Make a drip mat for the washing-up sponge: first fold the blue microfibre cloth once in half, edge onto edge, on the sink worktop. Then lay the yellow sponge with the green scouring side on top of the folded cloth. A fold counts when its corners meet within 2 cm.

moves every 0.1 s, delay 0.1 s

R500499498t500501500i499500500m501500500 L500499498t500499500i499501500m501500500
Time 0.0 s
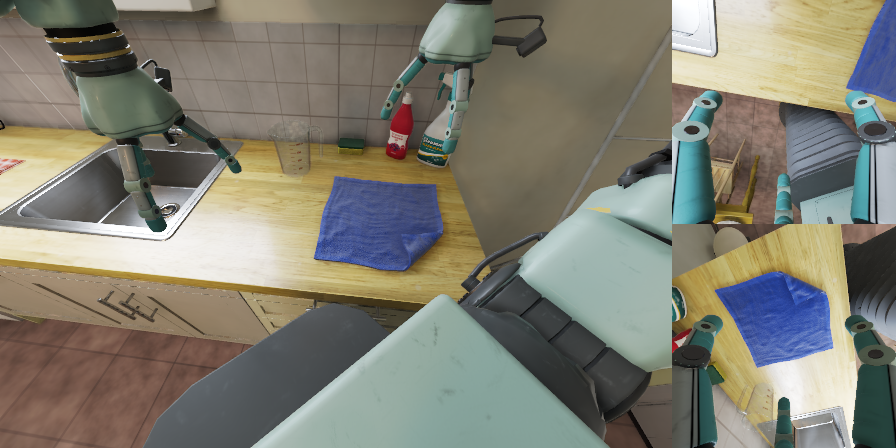C548 R540546353500600500417500444142t500418647i571541647m429541647e596497311 L438557322500600500583500556142t500582647i571459647m429459647e397510266

R499501498t500509500i492496500m508496500 L503501498t500491500i492505500m508505500
R497505497499501501500t500512500i490494500m510494500 L509503499500501500500t500488500i490506500m510506500
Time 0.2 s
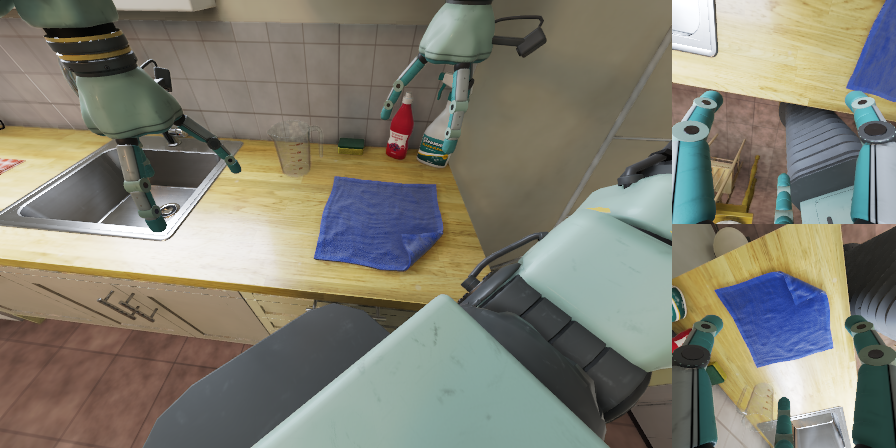C548 R540546353500600500417500444141t500421647i568540647m432540647e596497311 L438557322500600500583500556141t500579647i568461647m432460647e397510266

R493511496497502502500t500511500i491494500m509494500 L519507499500502500500t500489500i490505500m510506500
R490518495496503503500t500507499i491495499m509495499 L528511500500503500500t500492500i490505500m509505500
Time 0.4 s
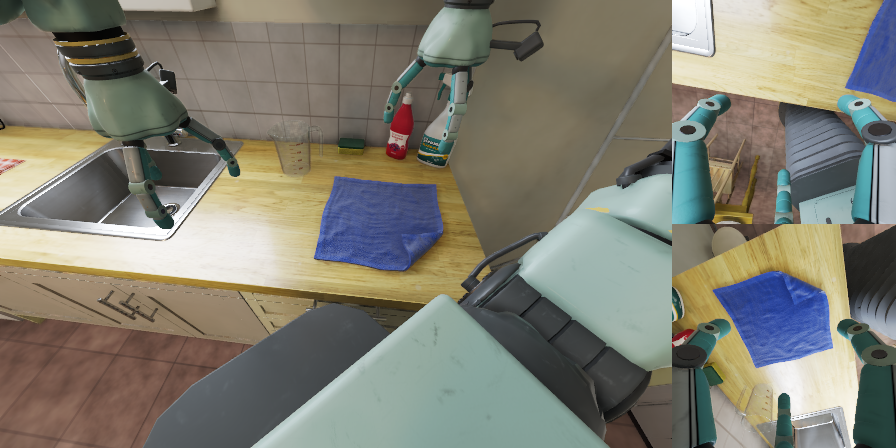C548 R539548352499600498416498445124t500430647i561535647m439535647e596499312 L441558323500600500583500555124t500570647i561465647m439465647e399511268

R488524494495503503500t500506500i491495500m509495500 L536515500500503500500t500494500i490505500m510506500
R486529493494504503500t500505500i491495500m509495500 L542518500499503500500t500495500i491506500m510505500
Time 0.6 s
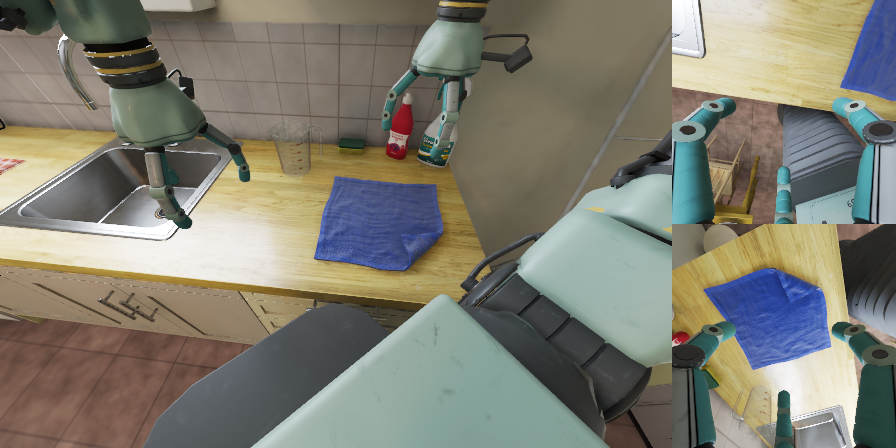C548 R536553351497600495415495447113t500434647i555532647m445532647e596501315 L448561323500600499584500553112t500566647i555468647m445468647e401512271

R485531493493504504500t500506500i490494500m510494500 L546520500499504500500t500495500i491506500m509505500
R485532493492504505500t500507500i490494500m510494500 L547520500499504500500t500493500i490506500m510506500
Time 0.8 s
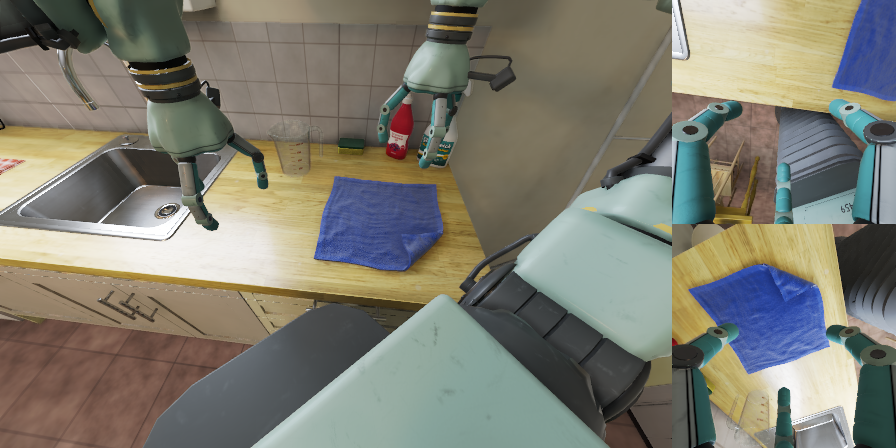C548 R533559350495599491414491450102t500437647i550529647m450529647e596504318 L456565323500600498586501552102t500563647i549472647m451471647e406515275

R487532493493504505500t500508500i490494500m510494500 L547521500500504500500t500492500i490506500m510506500
R488533494493505504500t500508500i490494500m510494500 L547521500500504500500t500491500i490506500m510506500
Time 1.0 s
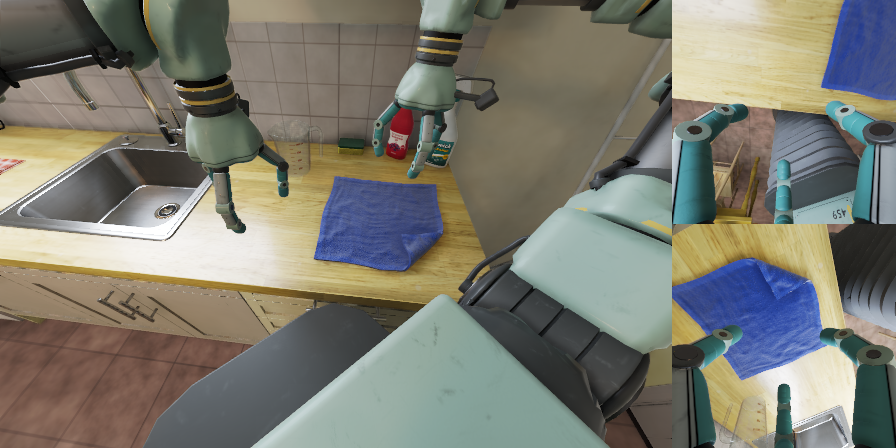C548 R531565349491599486413485453089t500442647i543525647m457525647e596508321 L465569323499600498587502549089t500558647i543475647m457475647e411517280

R489534494493505504500t500508500i490494500m510494500e501524518 L546522500500505499500t500492500i490506500m510506500
R490535495493505504500t500508500i490494500m510494500e502526517 L545523500500505499500t500492500i489506500m510506500
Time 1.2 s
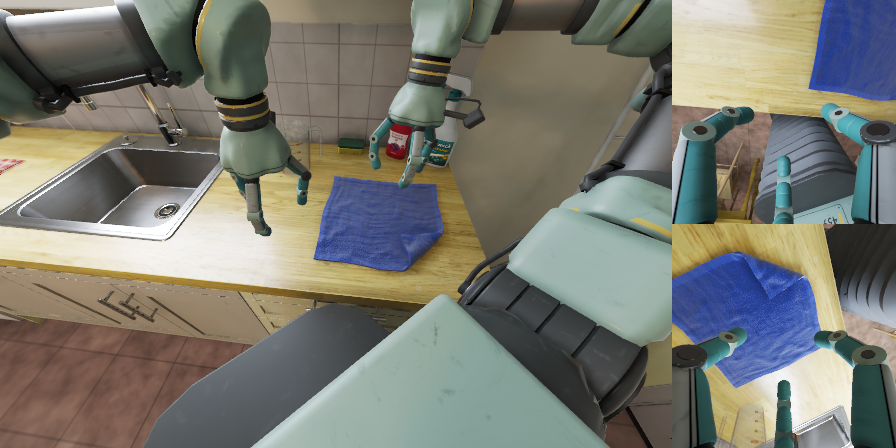C548 R528572348488598482412481456077t500447647i537522647m463522647e596512324 L474573324499600498588502547076t500552647i537479647m463478647e417519284

R492535496493504505500t500509500i489494500m511494500 L542527500500504499500t500492500i489506500m511506500
R494535497493504505500t500512500i495497500m505497500 L538532500499504500500t500489500i495503500m505503500
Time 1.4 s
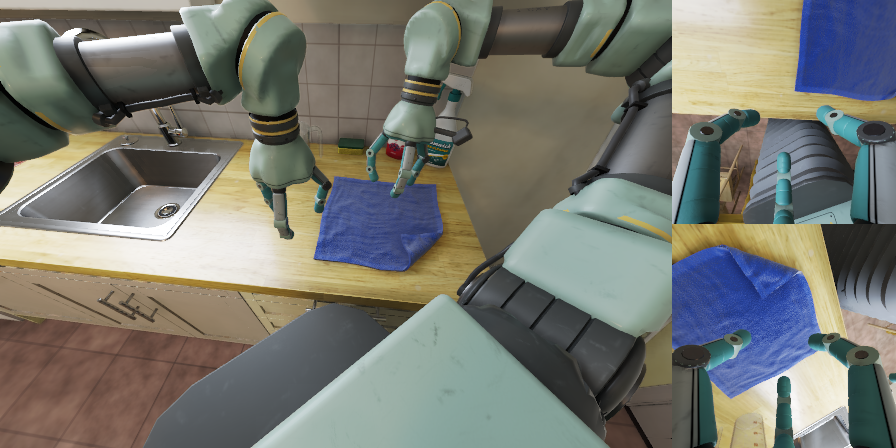C548 R527579347485596478411477460064t500453647i531518647m469518647e597517327 L482578324500600498590501544063t500547647i531482647m469482647e423523287

R495535497493504504500t500512500i495497500m505497500 L531537499499504500500t500488500i495503500m505503500
R496535497494504504500t500512500 L524542499500504500500t500487500e519533515
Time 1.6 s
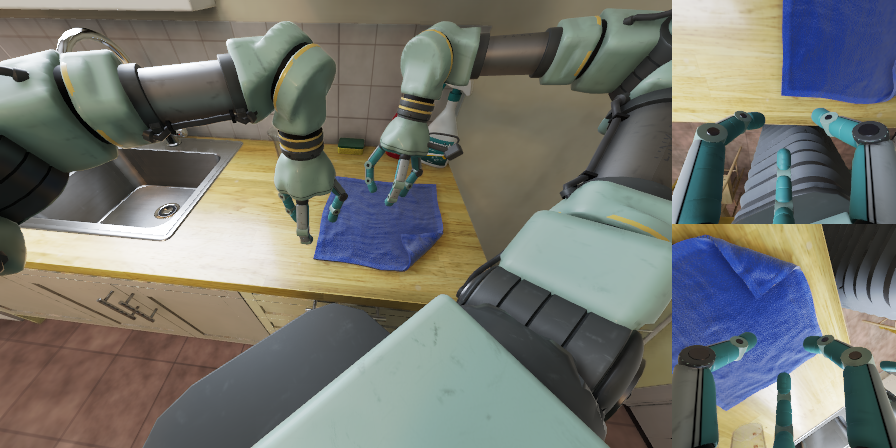C548 R525585347482595473411472463054t500461647i529517647m471517647e597521329 L489585324499600496591502541054t500540647i528484647m471483647e428527290

R497531497495503503500t500504499i493496498m507496498 L516541499500503500500t500495499i493504498m507504498
R498526498t500515495i479488491m521488491 L509536499t500485495i479512491m521512491
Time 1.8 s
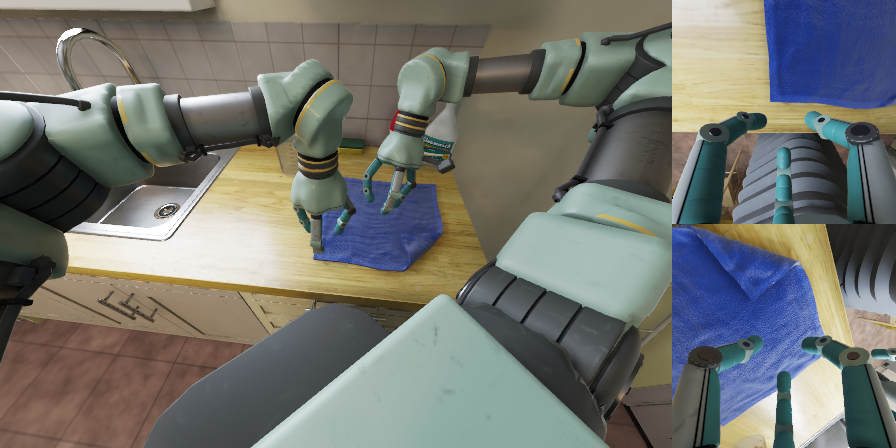C548 R525592347479593470411469467046t500466647i526515647m474515647e598525330 L492594324499600496592502539045t500533647i525485647m474485647e430534293

R499519498t500504499i495497499m505497499 L504527498t500494498i494503498m506503498
R500512498t500513497i488493495m512493495 L501518498t500486496i489507495m512507495
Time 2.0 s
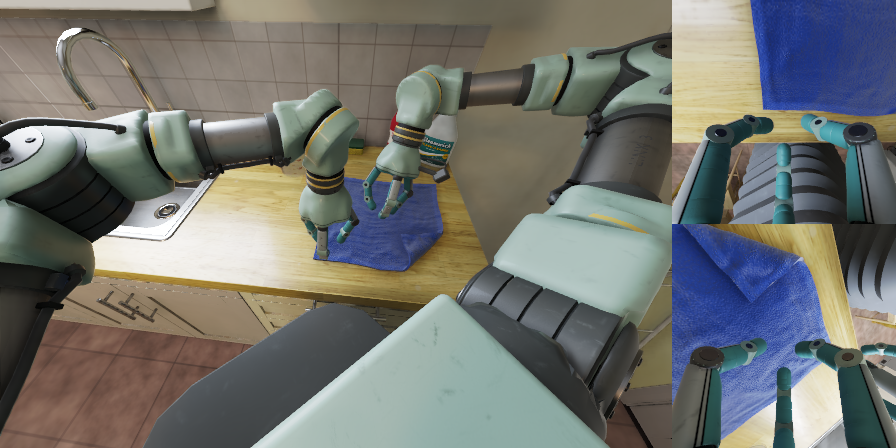C548 R524596347478593469411468467024t500474644i515508642m485508642e598527331 L493600324499600496592502539023t500525644i514492642m486492642e431537294

R500506498t500496502i511507504m489507504 L500509498t500505502i512493504m488493504
R500502498500501500500t500495502 Lt500506503
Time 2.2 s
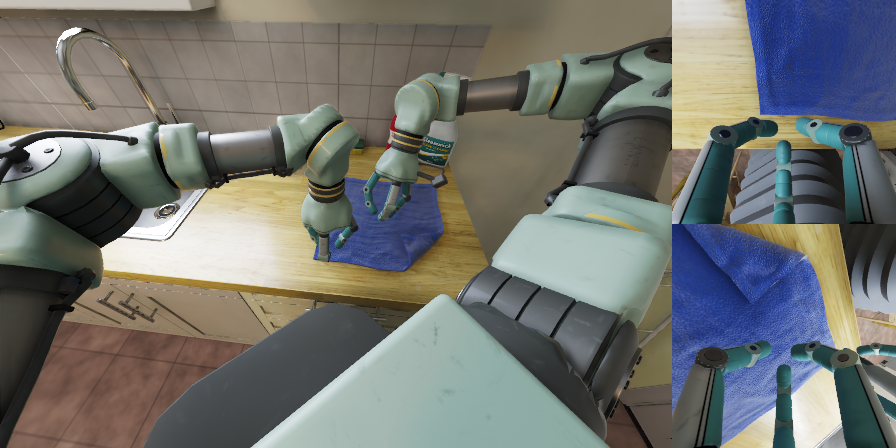C548 R525598347478593470411468467022t500477644i515508643m485508643e598527331 L493602324499600496592502539021t500522644i515492643m486492643e431539294

hold
hold
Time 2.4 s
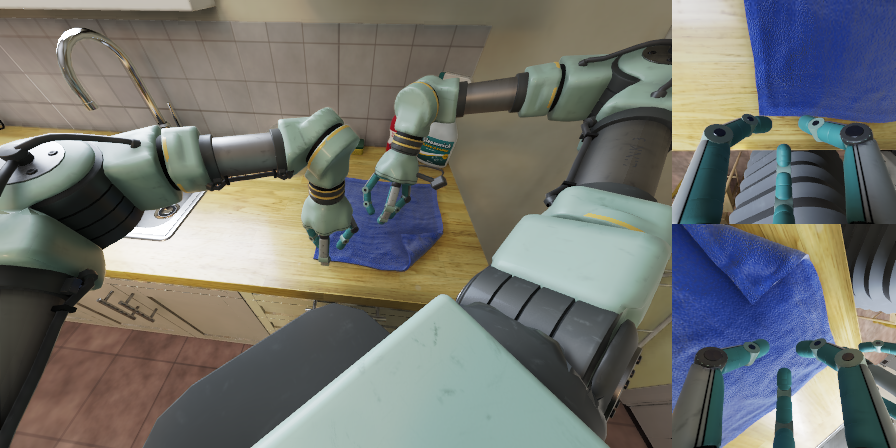C548 R525598346478593470411468468041t500471646i524514646m476514646e598528332 L493602324499600496592502539041t500529646i524486646m476486646e431539294

R500498499 Li502499501
hold
L499499498
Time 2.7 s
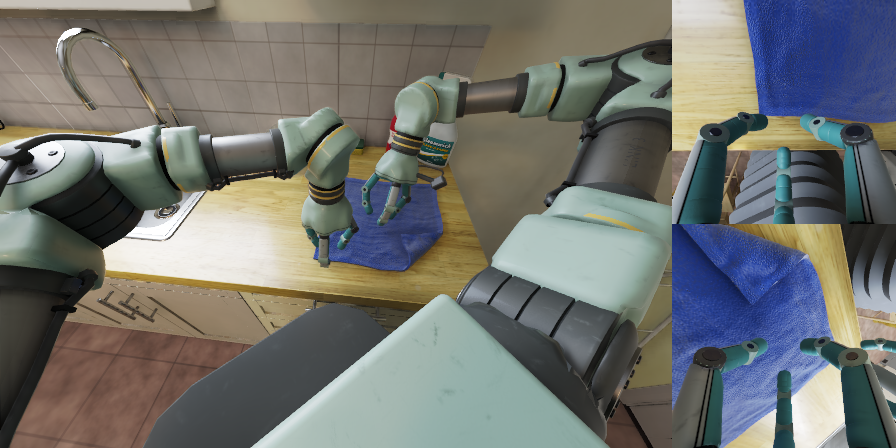C548 R525598347478593469411468468043t500470646i525515646m475515646e598528331 L493602324499600496592502539044t500530647i526485647m474485646e431539294

R500497498 L499498498
R500497497 L499497497
R500497497
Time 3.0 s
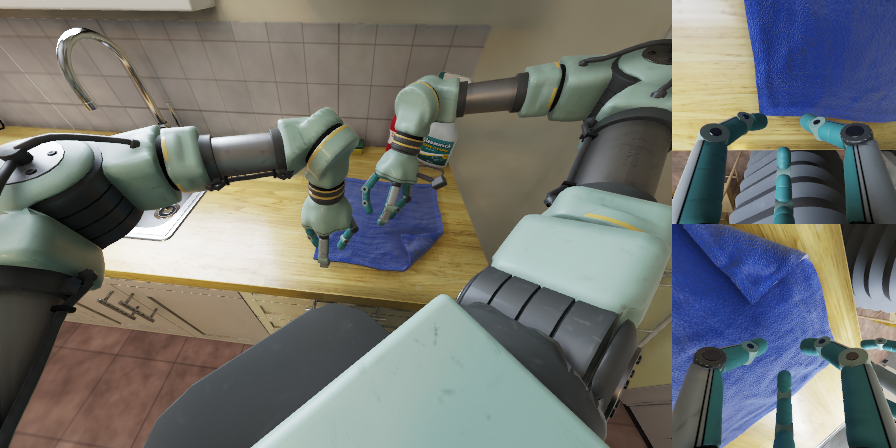C548 R525598347478593470411468468043t500470646i525515646m475515646e598527331 L493602324499600496592502539044t500530647i526485647m474485646e431539294

hold
hold
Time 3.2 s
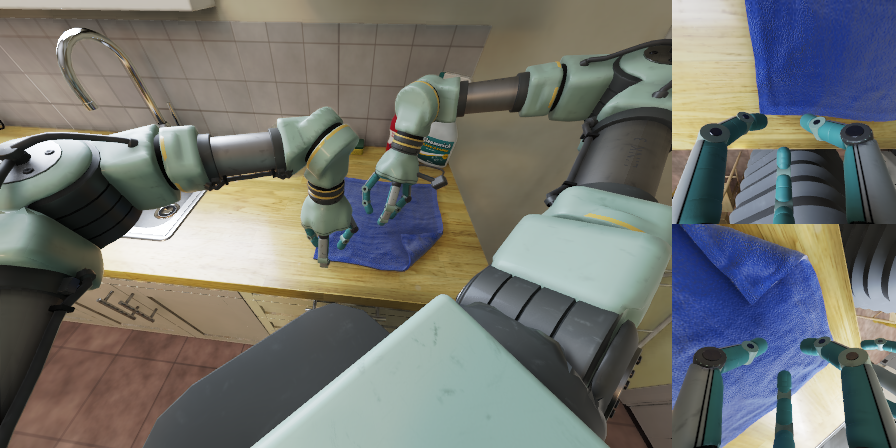C548 R525598346478593470411468468044t500470646i525515646m475515646e598527331 L493602324499600496592502539044t500530647i526485647m474485646e431539294

hold
R501507499501499501500 L501501498500500499500
R501515499 L502502498
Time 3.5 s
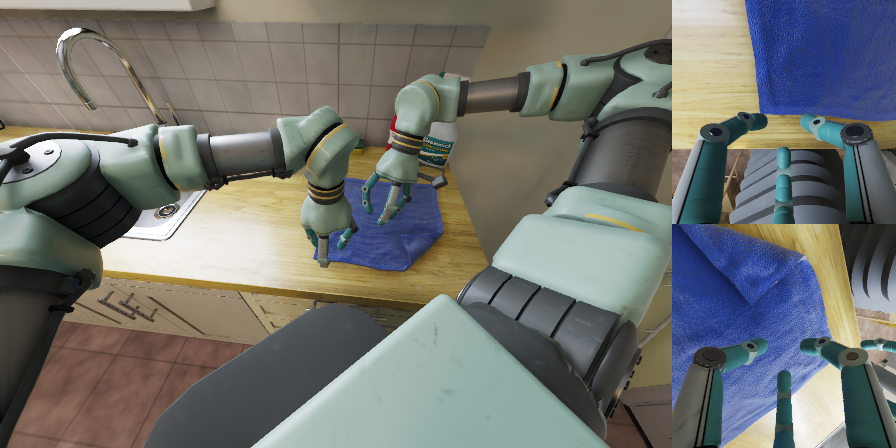C548 R525598346478593470411468468044t500470646i525515646m475515646e598528331 L493602324499600496592502539044t500530647i526485647m474485646e431539294

R503520497
R503518496500499500500
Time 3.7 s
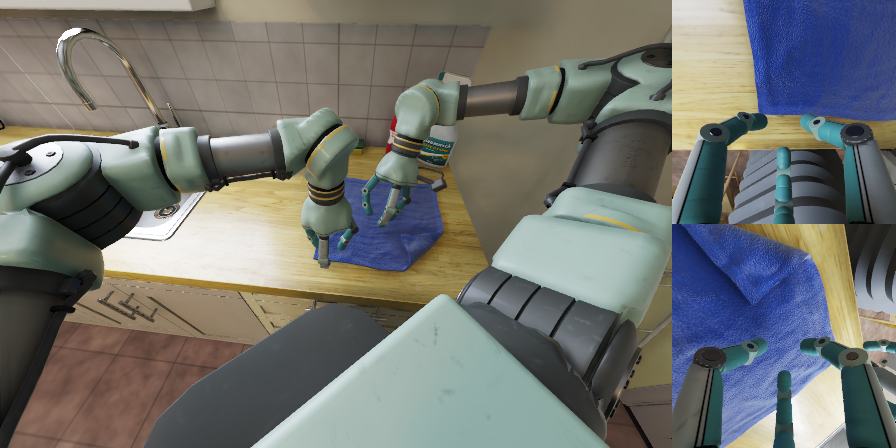C548 R525602346478593470411468467044t500470646i525515646m475515646e598530332 L494603324500600496592502539044t500530647i526485647m474485646e431540294

R505515493
R506512490
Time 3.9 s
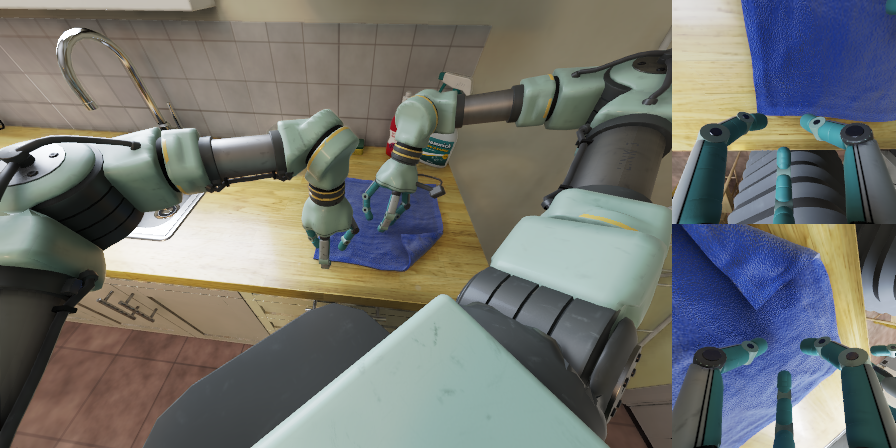C548 R526604346478593470411468467044t500470646i525515646m475515646e599530332 L494603324500600496592502539044t500530647i526485647m474485646e431540294

R509507488e513517494
R511504486e516519491
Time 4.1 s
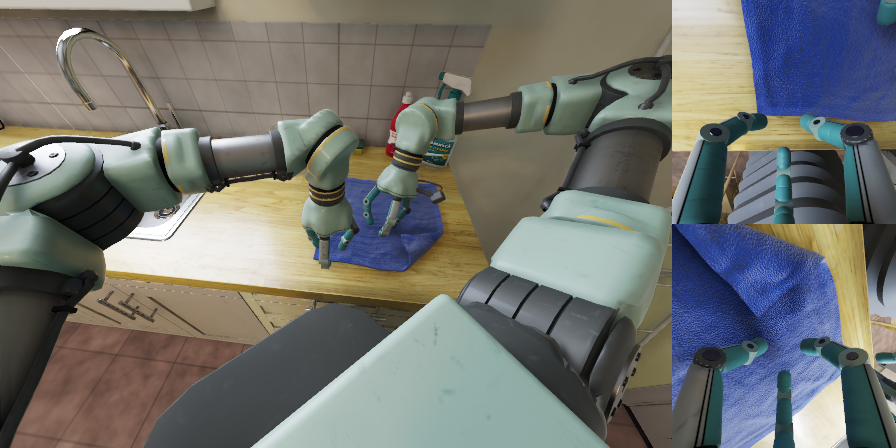C548 R527608344478593470412468466044t500470646i525515646m475515646e601534331 L494603324500600496592501539044t500530647i526485647m474485646e431540294

R514501484
R517499481
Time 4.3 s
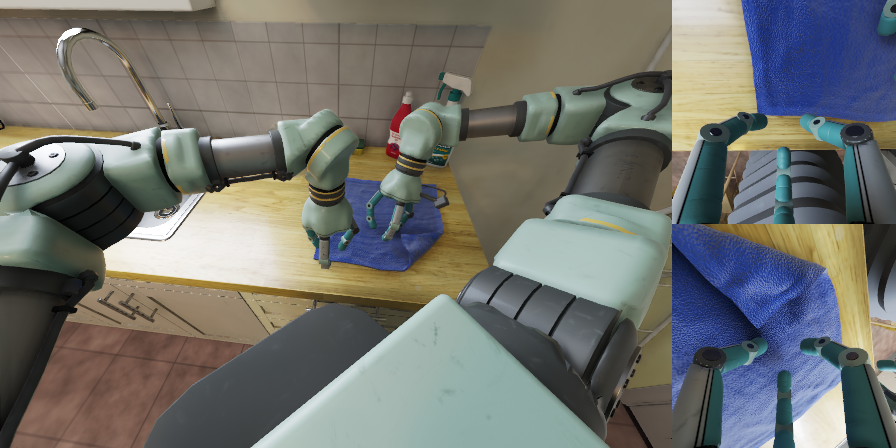C548 R529609342478593470412468466044t500470646i525515646m475515646e605538328 L494603324500600496592501539044t500530647i526485647m474485646e431540294

R519498479
R519499476e520583480
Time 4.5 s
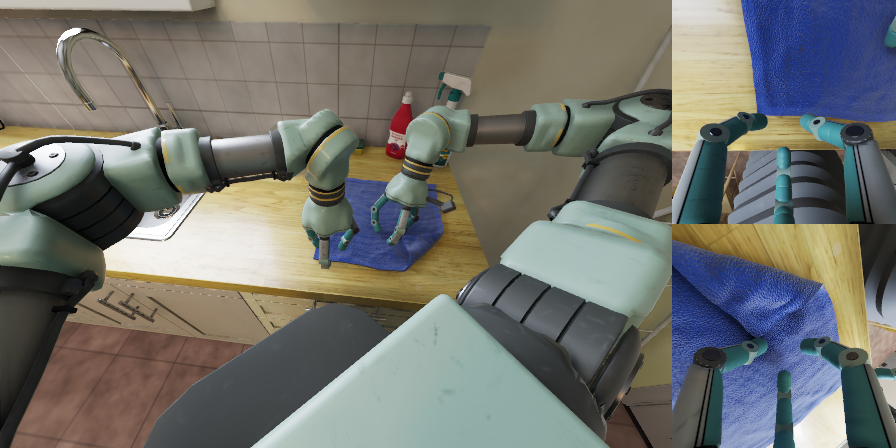C548 R533609338478593470412468466043t500470646i525515646m475515646e610548325 L494603324500600496592501539044t500530647i526485647m474485646e431540294

R520499475
R524500473 L500499499
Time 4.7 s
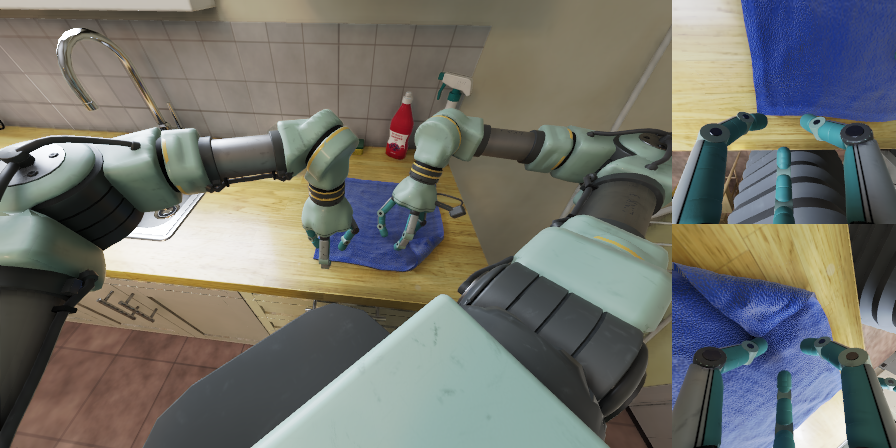C548 R535608335477593470412467466044t500470646i525515646m475515646e612566321 L494603324500600496592501539044t500530647i526485647m474485646e431540294

R524499473
R524499473500500499500
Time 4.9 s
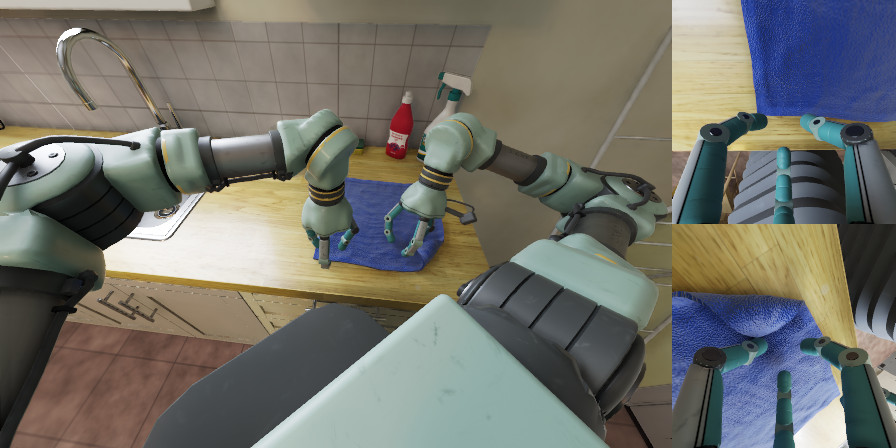C548 R539609331477593470412467466044t500470646i525515646m475515646e613571318 L494603324500600496592502539044t500530647i526485647m474485646e431540294

R524498473
R523497473
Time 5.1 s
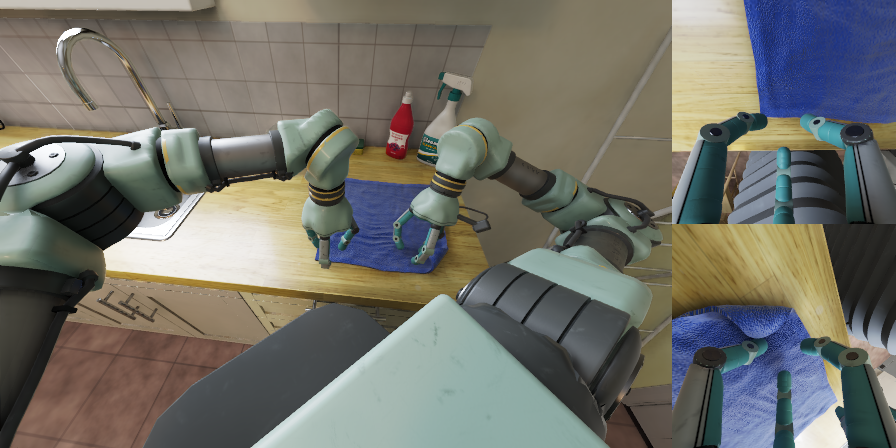C548 R544609325477593470412467466043t500470646i525515646m475515646e616580310 L494603324500600496592501539044t500530647i526485647m474485646e431540294

R522494474
R521490476
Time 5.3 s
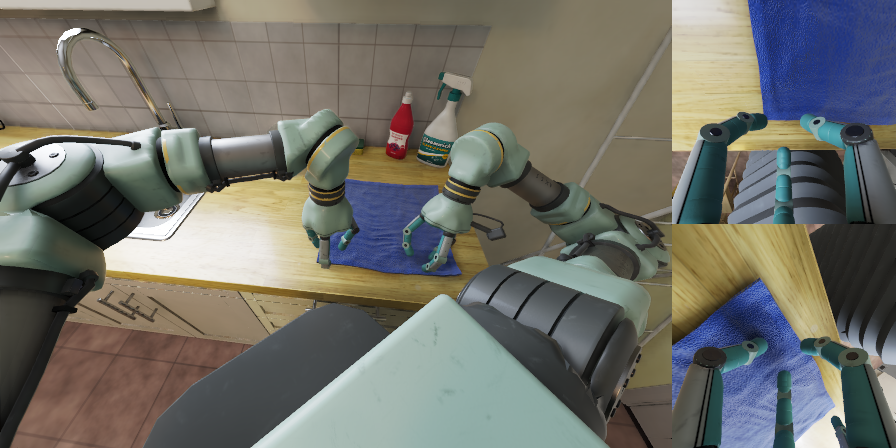C548 R549608320477593470412468466043t500470646i525515646m475515646e618583305 L494603324500600496592501539044t500530647i526485647m474485646e431540294

R516484480498498495500
R510479486496496490500
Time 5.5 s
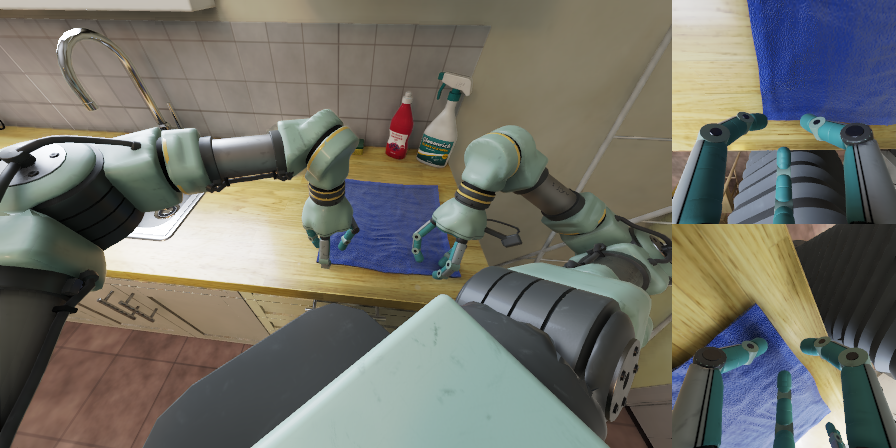C548 R553607316477593470411468467043t500470646i525515646m475515646e619583301 L494603324500600496592501539044t500530647i526485647m474485646e431540294

R503478494495495487500e498458528
R499481500495495487500
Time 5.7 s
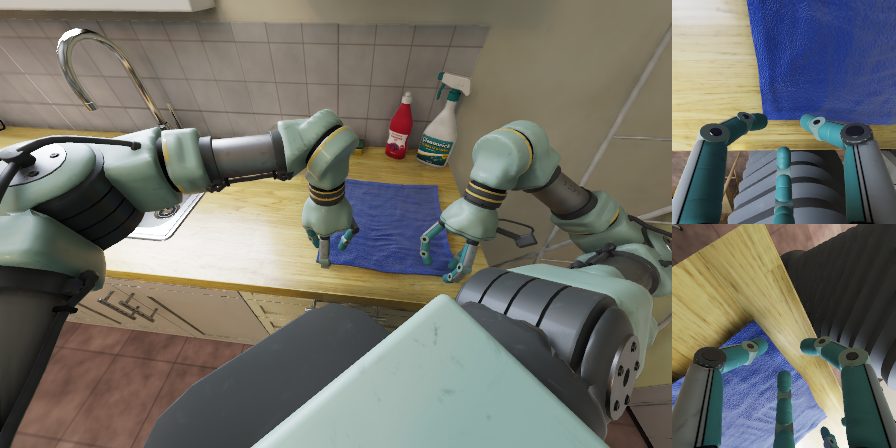C548 R554603314485593467410473465044t500470646i525515646m475515646e619576306 L494603324500600496592502539044t500530647i526485647m474485646e431540295

R498488502497496491500
hold
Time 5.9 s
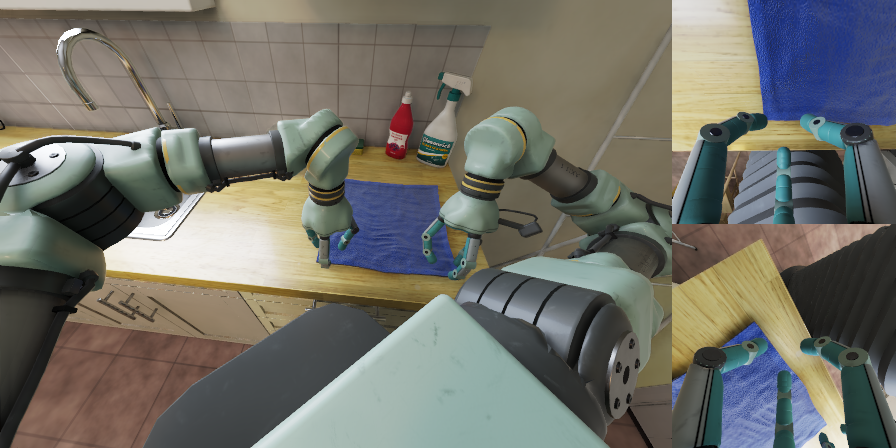C548 R555599314494593464410480463044t500470646i525515646m475515646e618569311 L494603324500600496592501539044t500530647i526485647m474485646e431540294

R500498498 L500498498501500500500
hold
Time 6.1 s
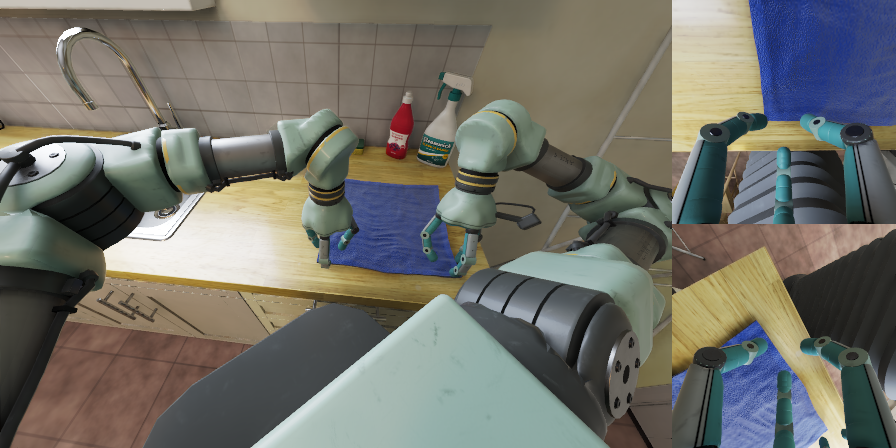C548 R555599314496593463410481462044t500470646i525515646m475515646e618568312 L494603324500600496592501539044t500530647i526485647m474485646e431540294

L500499498
hold
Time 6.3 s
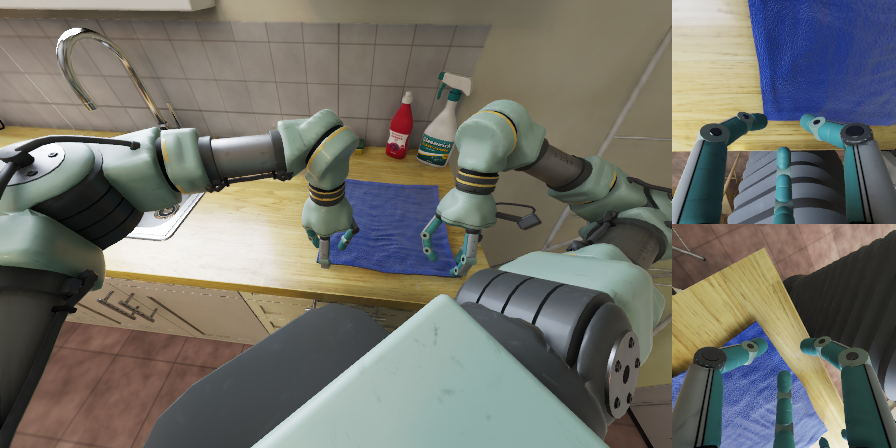C548 R555599314496593463410481462044t500470646i525515646m475515646e618568312 L494602324500600497592501539044t500530647i526485647m474485646e431540294

hold
hold
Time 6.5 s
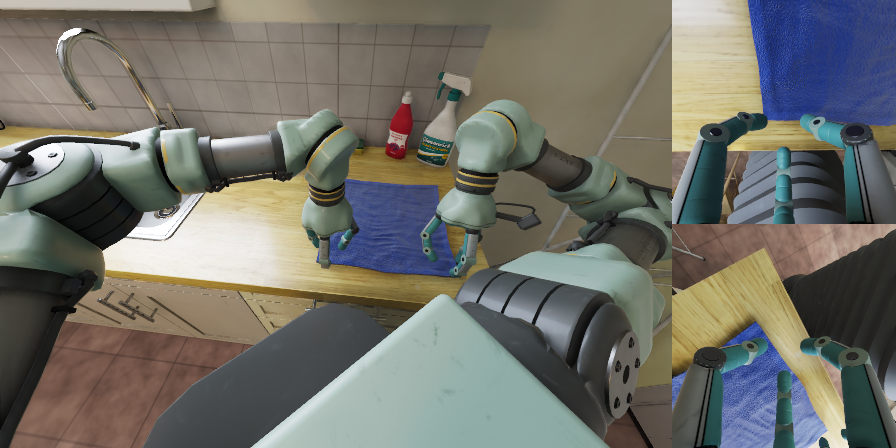C548 R555599314496593463410481462044t500470646i525515646m475515646e618568312 L494603324500600497592501539044t500530647i526485647m474485646e431540294

R499499499
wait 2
R501506498 L502503497
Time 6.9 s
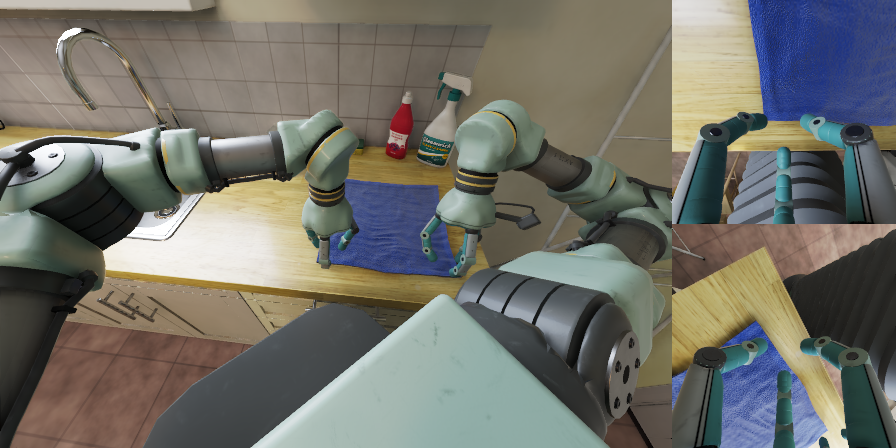C548 R555599314496593463410481462044t500470646i525515646m475515646e618568312 L494603324500600497592501539044t500530647i526485647m474485646e431540294

R503512498499500499500 L504508495
R504517498 L505513494
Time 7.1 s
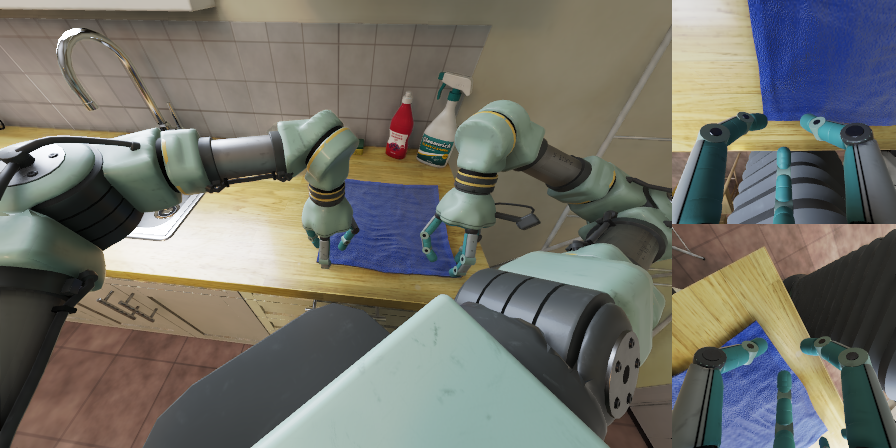C548 R555600314496593463410481462044t500470646i525515646m475515646e618569311 L494604323500600497592501539044t500530647i526485647m474485646e431541294

R504518499 L505514494
R502517499 L503513495
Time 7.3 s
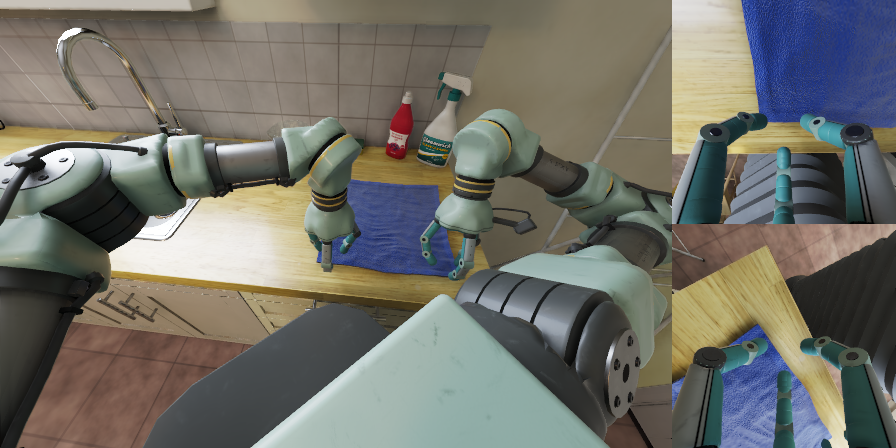C548 R556604314497593462409481462044t500470646i525515646m475515646e619571309 L495606323500600497592501539044t500530647i526485647m474485646e432543295

R501515499 L502511496
R501511498 L501509498
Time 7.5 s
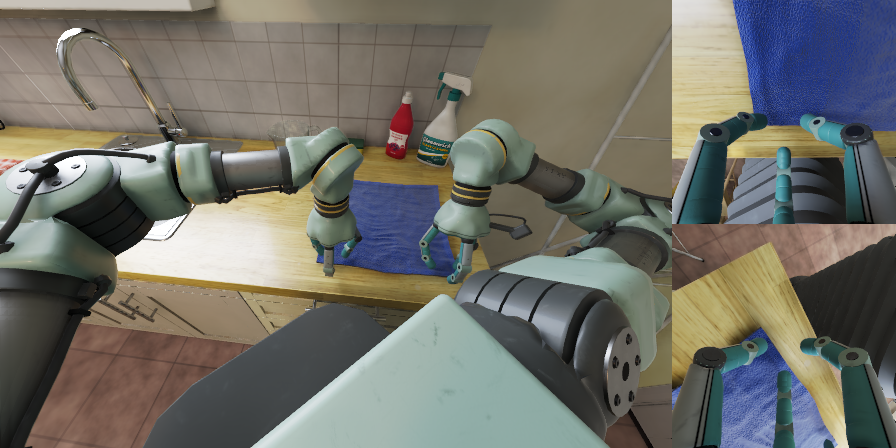C548 R556607314497593462409481462044t500470646i525515646m475515646e619572308 L496609322500600497592501539044t500530647i526485647m474485646e432544295

R500508498 L500507498
R500504499 L500504499
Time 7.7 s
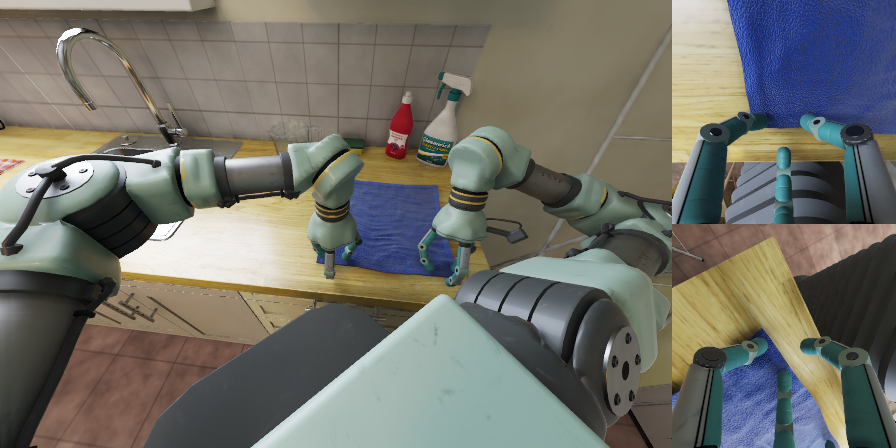C548 R556610314497593462409481462043t500470646i525515646m475515646e619573307 L496611322500600497592501539044t500530647i526485647m474485646e432546295

hold
Rm499499501
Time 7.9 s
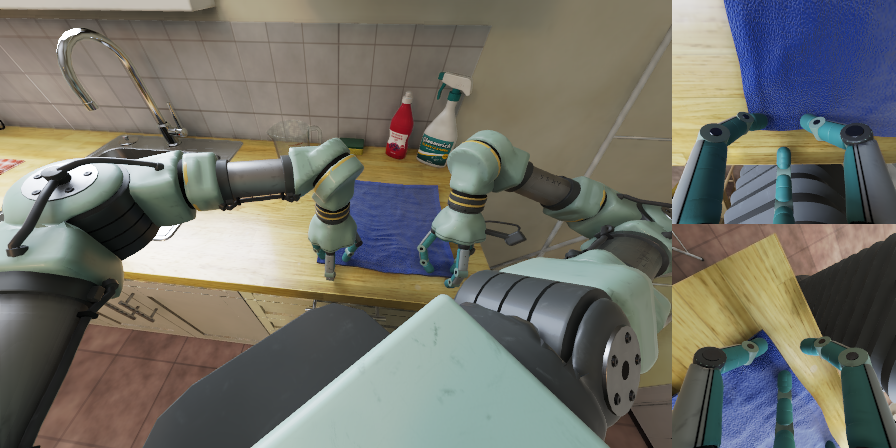C548 R556610315497593462409482462043t500470646i525515646m475516646e619573307 L496611322500600497592501539044t500530647i526485647m474485646e432546295

Rm498499501
Rt500499501
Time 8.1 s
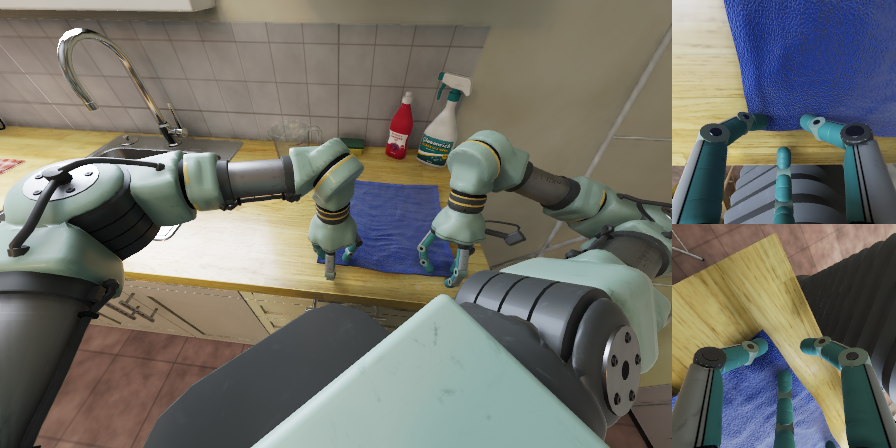C548 R556610315497593463409482462043t500471646i525515646m475516646e620573308 L496611322500600497592501539044t500530647i526485647m474485646e432546296

R499501499t500503500i497497500m503497500 Lt500495500i496503500m503502501
R498502499 L501501499
R497502500t500504500i496498500m503497500 L502501500t500495500i496502500m504502500
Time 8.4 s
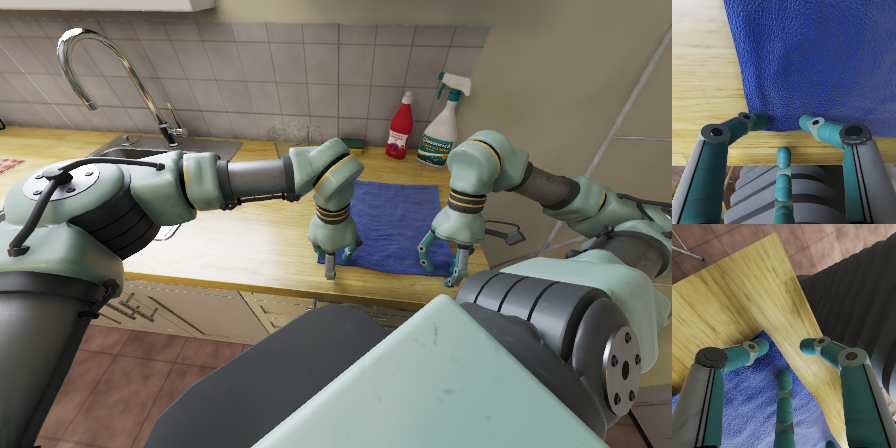C548 R556611315497593463409482462038t500473646i524513646m478514646e619572308 L496611322500600497592501539038t500527647i523487646m476486647e432546296

R497502500t500503501i496498501m503497501 L503501500t500494500i496502500m505503500
R497502500t500502501i496498500 L503501500t500495500i496502501m505503500
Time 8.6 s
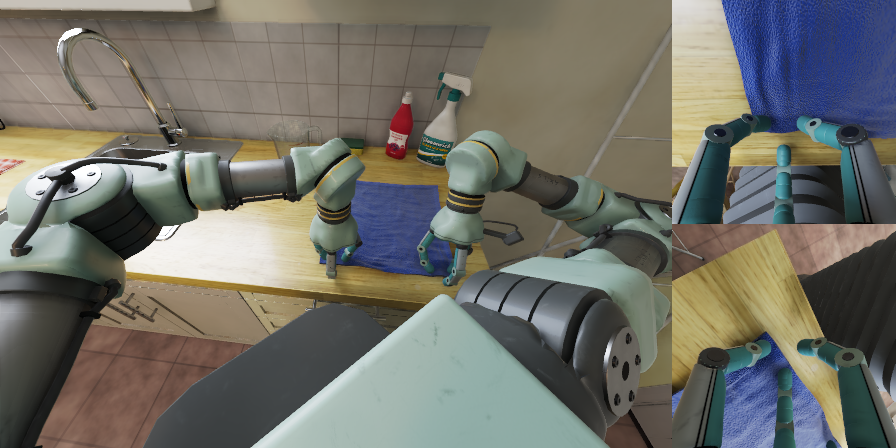C548 R556611315497593463409482462033t500476646i522513647m480513646e619572308 L497611323500600497592501539033t500524647i521487646m478487647e433546296

R497502500t500503501i496497500m502497501 L503501500t500494500m505503500
R497502501t500503501i495497500m503497501 L503501500499500501500t500494500i496503500m505503500
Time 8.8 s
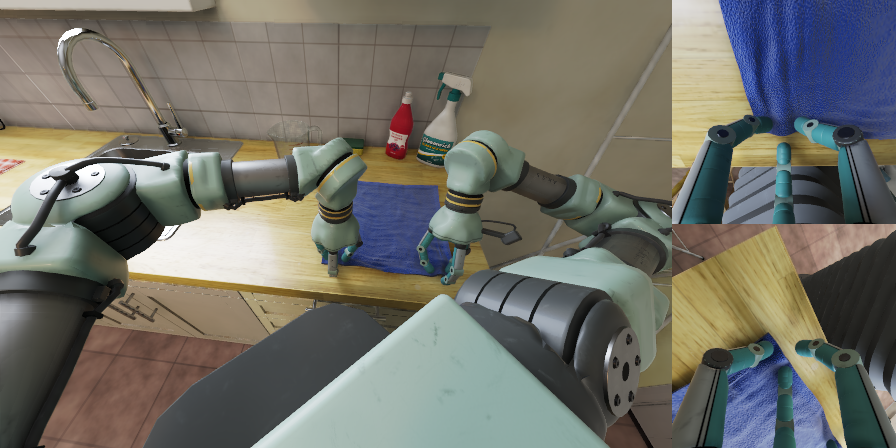C548 R555611316497593463409482462027t500479646i519511647m482512646e619572309 L498611323500600497592501539027t500521647i519488647m481489647e434546296

R496502501t500503501i495497500m503497501 L503501500t500494500i496503500m505503500
R496502501t500503501i495497500m503497501 L503501500t500494500i496503500m505503500
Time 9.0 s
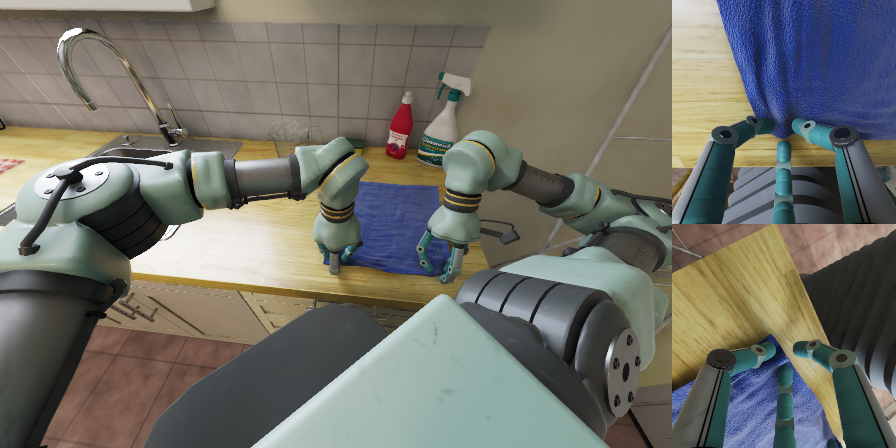C548 R555611316497593463409482462021t500482646i516509647m485511646e619571310 L499611323500600497592502539021t500518647i516490646m484491647e435546296

R497502500t500503501i495497500m503496500 L502501500t500494499i496503500m505503499
R497502500t500503501i495497500m503496500 L502501499t500494499i496503500m505503499
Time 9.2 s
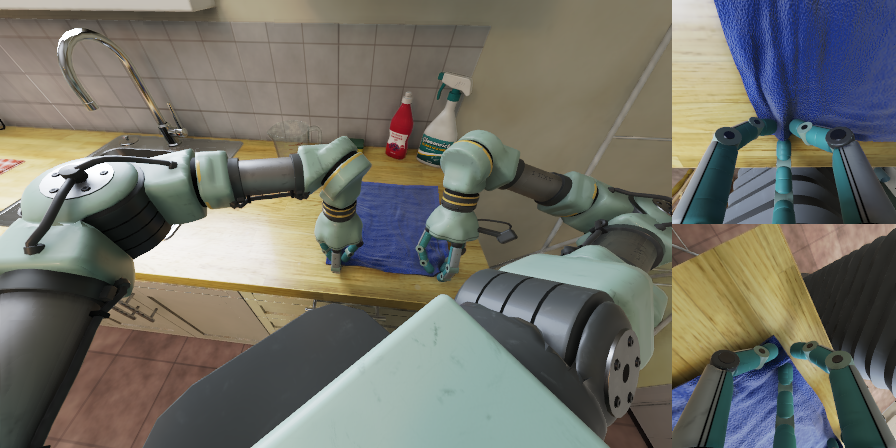C548 R554611316497593463409482462015t500485646i514508647m487509646e618571311 L499611323500600497592502539014t500514647i514491646m487492647e436546296

R497502500t500503501i495497500m503496501 L502501499500500500500t500494500i496503500m505503500
R496502500t500503501i495497500 L502501500i496503500
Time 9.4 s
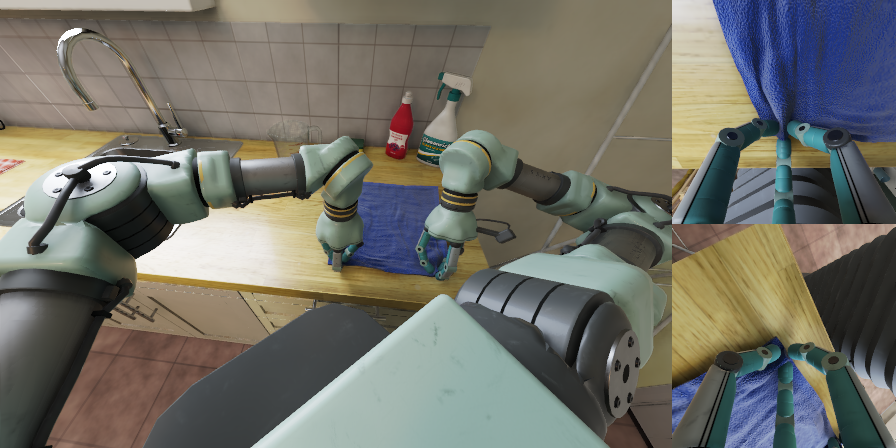C548 R553611317497593463409482462009t500488646i511506647m490508646e618571311 L500611323500600497592502539009t500511647i512493646m489494647e436546296

R496502500t500503501i494497499m503496500 L502501500t500495500i496503500m504503500
R497502500t500504501i493497499m503496500 L502501500t500500499i496503499m506503499
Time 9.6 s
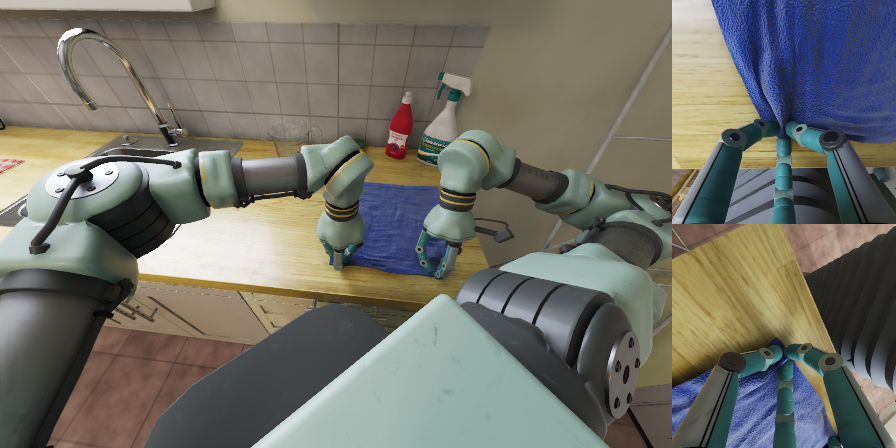C548 R553611317497593462409482462006t500489646i510505648m491507647e618570312 L500611324500600497592501539007t500510647i511493647m490494648e437546296

Rt500499500i492496498m500498500 Li500502499m507504499
Ri492496498 Lt500496498i497503498m504503497
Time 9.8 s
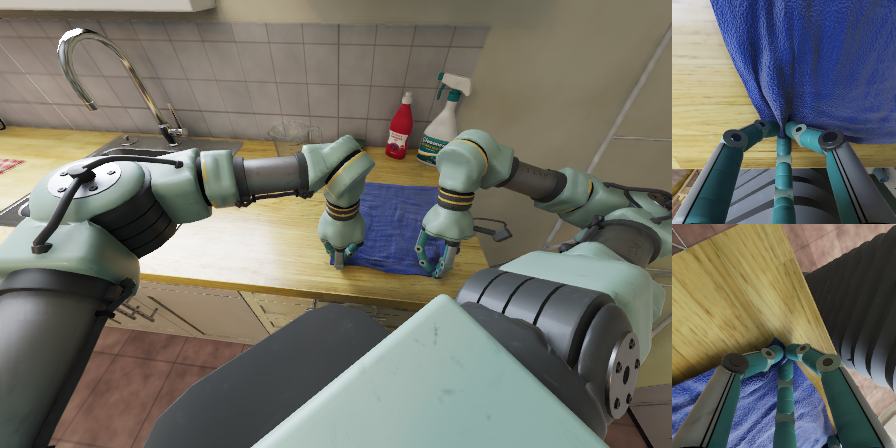C548 R553611317497593462409482462005t500490647i509505649m491508647e617570313 L501611324500600497592502539006t500511647i510493647m491495648e437546297

Ri491495498 Lt500492498i493505497m508504495
R499499499t500504499i492496495m505495497 L500497499t500489496i489507494m512507492
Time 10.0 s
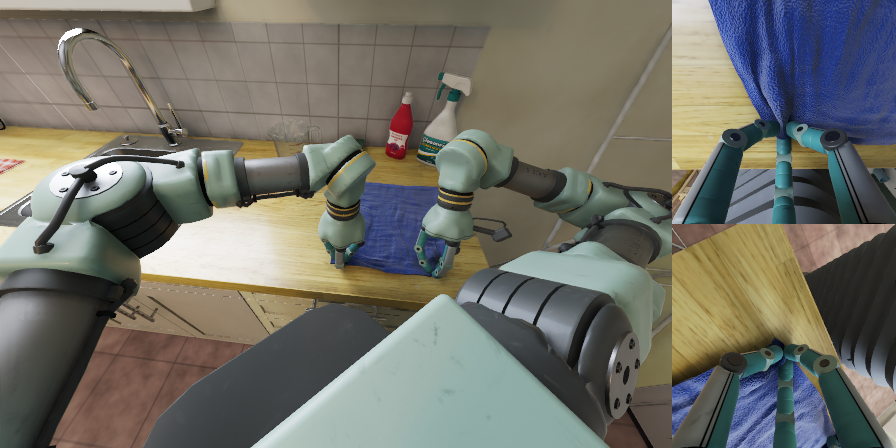C548 R552611317497593462409482462004t500489646i508503649m491507647e617570313 L501611324500600497592502539006t500510647i510493647m491495648e437546297

R499492499t500508497i488495492m509493495 L500491498t500489495i488508493m513508492
R500483498500500502500t500510496i485493490m512491493 L500483497
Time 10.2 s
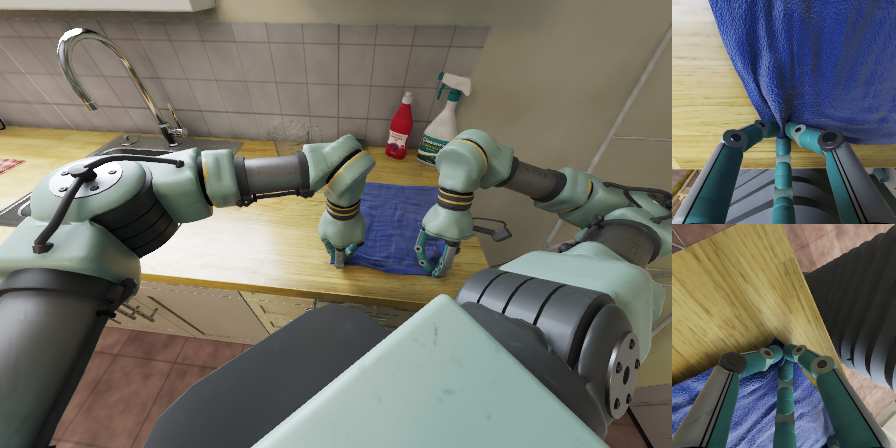C548 R552611317497593462409482462003t500490646i507503649m491507647e617570313 L501610324500600497592502539005t500509647i510493647m492494648e437545296

R500474495501501504500 L499474494
R500467490501502506500 L499467491e498482497
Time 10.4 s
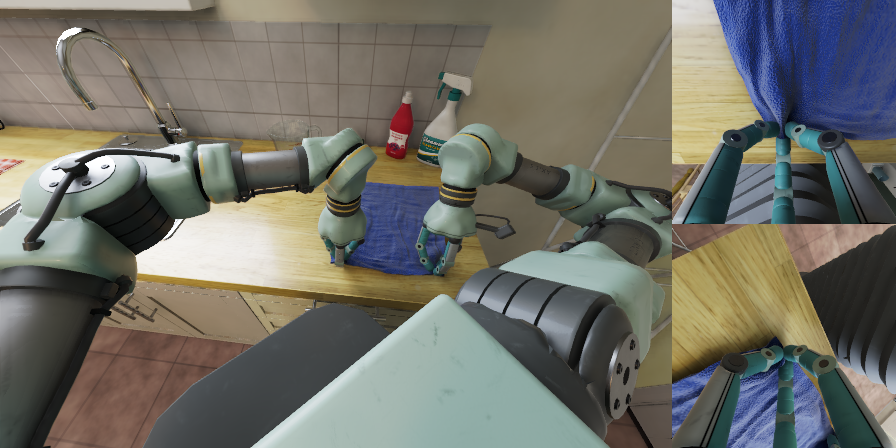C548 R552606316495593463410480462003t500491646i507503648m492507647e617570312 L501606323500600496592502539005t500509647i510493647m492494648e437542295

R499461486501502509500t500509496 L498461487e497479496
R499459483501502511500 L497460483500501500500
